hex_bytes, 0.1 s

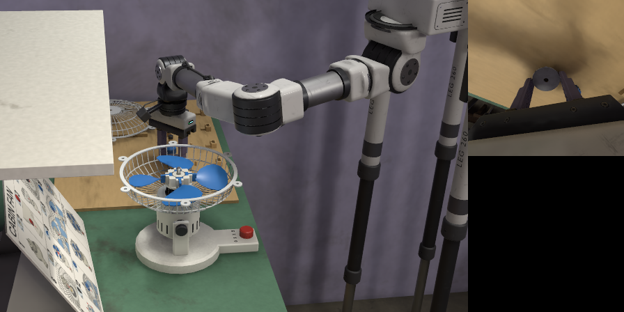R -117 892 1700, 1 100 -1, -81 1 58, 51. Base. Camera 930, 2 46 89, 100 -4 0

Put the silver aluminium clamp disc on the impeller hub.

8417C67348008008009D1800800800
